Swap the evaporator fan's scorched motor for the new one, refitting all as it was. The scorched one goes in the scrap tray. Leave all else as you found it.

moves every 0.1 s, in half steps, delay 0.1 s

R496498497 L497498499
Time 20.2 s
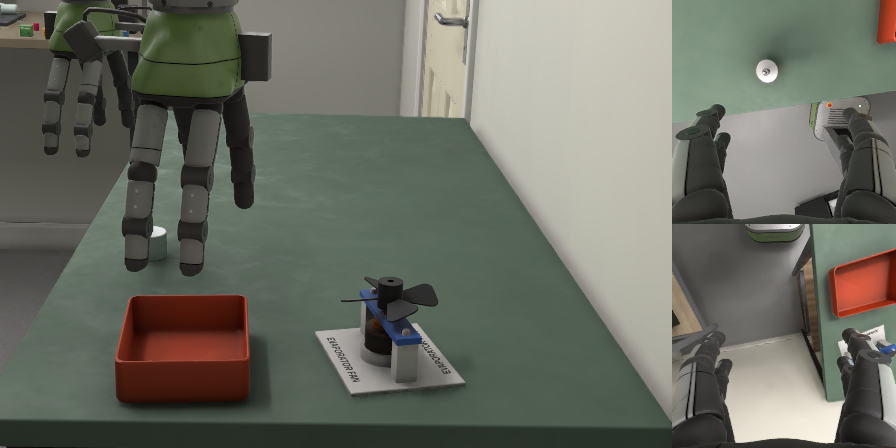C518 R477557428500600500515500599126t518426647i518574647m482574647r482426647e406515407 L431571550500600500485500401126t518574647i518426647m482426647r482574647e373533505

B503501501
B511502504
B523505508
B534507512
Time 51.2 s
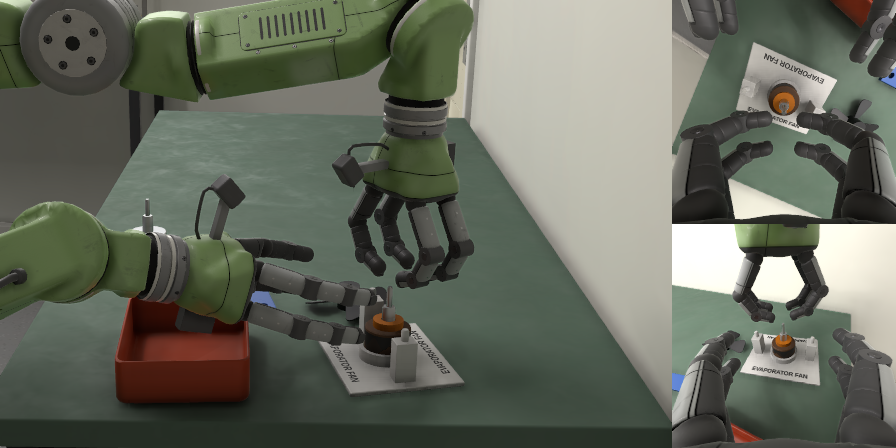C518 R500591479586528543545500411125t517428647i518569647m482569647r482431647e388578402 L521592490499600500441500581023t518520631i518481630m482481630r482520630e444534490

hold
R500498500t500505500i500494500m500493500r500506500 L496504497
R503498501t500512500i500488500m500487500r500513500 L496516497501500497500
R503498501t500512500i500488500m500488500r500512500 L497528499
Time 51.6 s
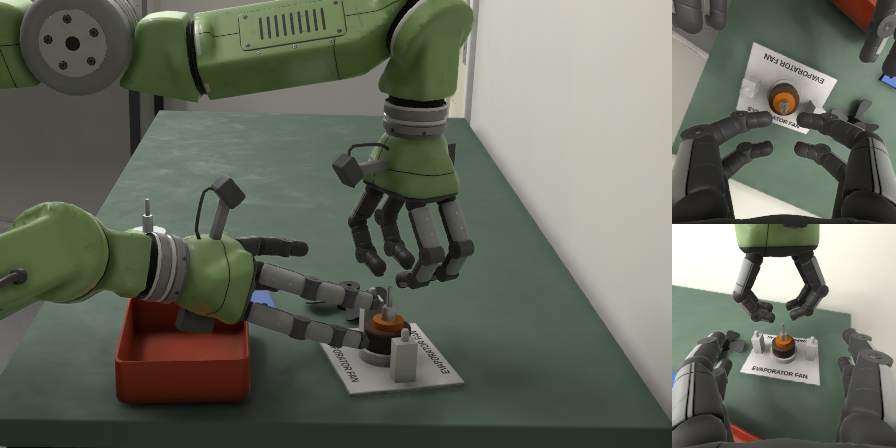C518 R501591479586528543545500411124t518430647i518570647m482569647r482431647e388578402 L520593490500600500441500581023t518520631i518481630m482481630r482520630e443536490

R504498503t500510500i500489500m500489500r500511500 L497534499
R504496503t500506500i500489500m500488500r500512500 L497536499t500493500i500505500m500505500r500495500
R505496502t500505500i500489500m500488500r500512500 L497530499
R503496501t500505500i500489500m500489500r500512500 L497520499i500505500m500505500r500495500
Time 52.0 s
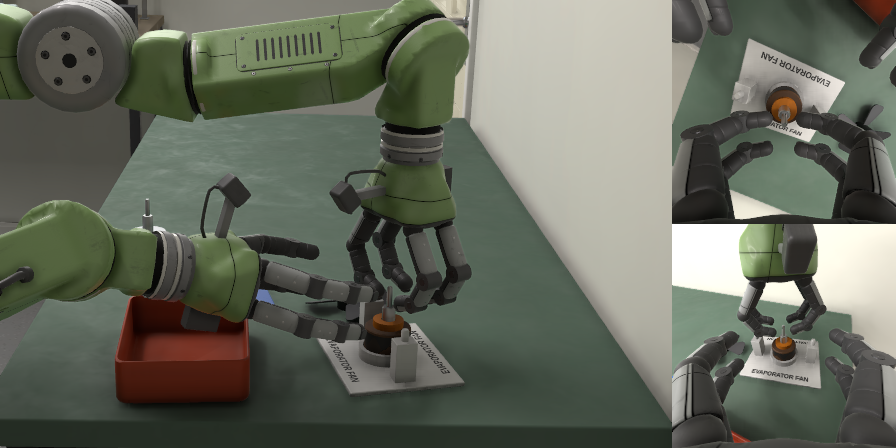C518 R502591480586528543545500411096t518442647i518555647m482554647r482446647e389578403 L520600490500600500441500581018t518516631i518482630m482483631r482518630e443539490

Rt500507500i500489500m500488500r500512500 Lt500497500i500505500m500505500r500495500
Rt500508500i500489500m500488500r500512500 Lt500498500i500505500m500505500r500495500
Rt500509500i500489500m500490500r500505500 Lt500503500i500499500m500505500r500495500
Rt500509500i500495500m500495500r500505500 Lm500505500r500495500
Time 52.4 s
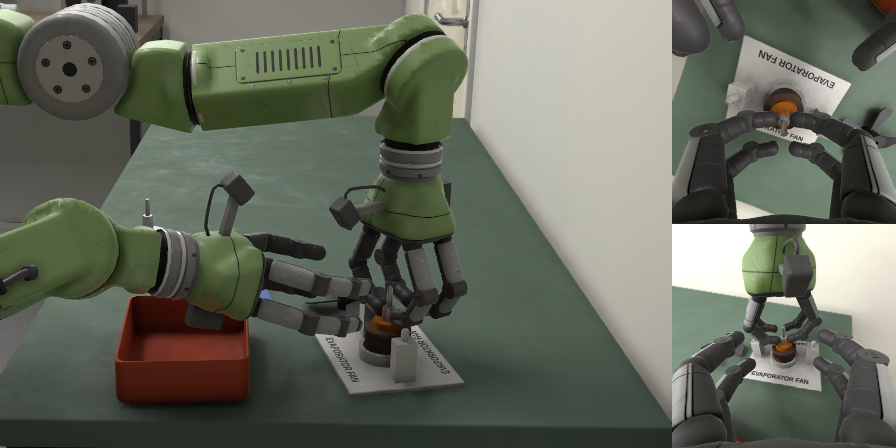C518 R502591480586528543545500411075t518451647i518542647m482540647r482460647e389578403 L521602490500600500441500581010t518513631i518487631m482488631r482512630e443540490

Rt500509500i500496500m500497500 Li500499499m500505500r500495500
Rt500508500 Lm500505500r500495500
Rt500502499i500492499m500493499r500507499 Lt500497499i500503499m500502499r500498499
Rt500501500i500499500m500499500r500501500 Lt500492497i500509496m500507495r500493495
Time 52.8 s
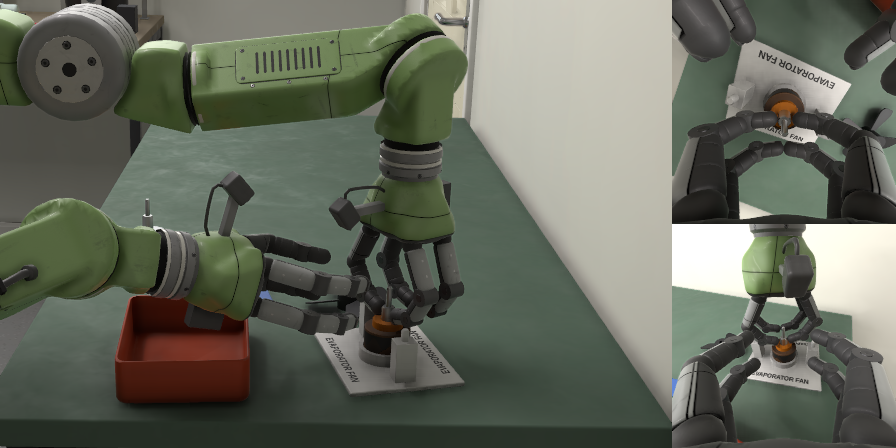C518 R502591480586528543545500411060t518461647i518537647m482536647r482463647e389578403 L520602490500600500441500581014t518516631i518485630m482493631r482507631e443540490

Rt500504499i500495499m500496499r500505499 Lt500495500i500504501m500503500r500497500
Rt500503500i500503500m500503500r500498500 Lt500498500i500502500m500503499r500497499
Ri500502500 Lt500495497i500508496m500509495r500491495
Lt500491494i500514491m500515490r500485490
